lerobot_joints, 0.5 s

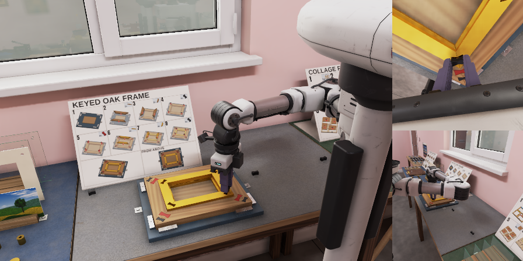R joints 32 87 -90 135 -93 92 57, 521 196 67, 0 0 -100, 71 -70 0, 21. Torso joints 618. Base. Camera -177 466 613, 87 -23 -44, -28 -96 -5
{"j1.pos": 32.5, "j2.pos": 86.6, "j3.pos": -90.0, "j4.pos": 134.8, "j5.pos": -92.6, "j6.pos": 92.3, "j7.pos": 56.7, "grip.pos": 19, "t1.pos": 618.3, "forward.pos": 0.0, "left.pos": 0.0, "turn_left.pos": 0.0}

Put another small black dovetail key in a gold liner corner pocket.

{"j1.pos": 32.7, "j2.pos": 85.8, "j3.pos": -91.8, "j4.pos": 134.9, "j5.pos": -94.6, "j6.pos": 91.4, "j7.pos": 56.5, "grip.pos": 0, "t1.pos": 618.3, "forward.pos": -0.2, "left.pos": -0.1, "turn_left.pos": 0.0}
